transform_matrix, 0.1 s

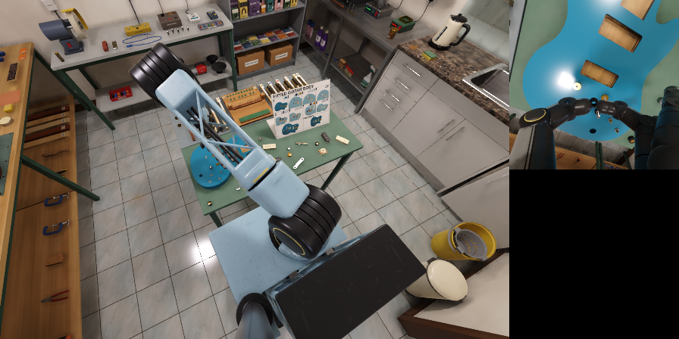R 706 60 112, -4 -2 -100, -93 -37 4, 8, tips 0 -17 158, 30 119 162, 0 14 160, -30 116 165. Camera -2 173 1118, 43 -23 -87, -48 -88 0
matrix: 0.368 -0.929 -0.035 0.706 -0.930 -0.367 -0.016 0.060 0.002 0.039 -0.999 0.112; gripper: 0.008; thumb: 0.000 -0.017 0.158; index: 0.030 0.119 0.162; middle: 0.000 0.014 0.160; ring: -0.030 0.116 0.165

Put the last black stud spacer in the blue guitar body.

matrix: 0.380 -0.925 -0.023 0.737 -0.925 -0.380 -0.013 0.101 0.003 0.027 -1.000 0.099; gripper: 0.005; thumb: 0.000 -0.016 0.157; index: 0.030 0.120 0.162; middle: 0.000 0.013 0.159; ring: -0.030 0.119 0.162
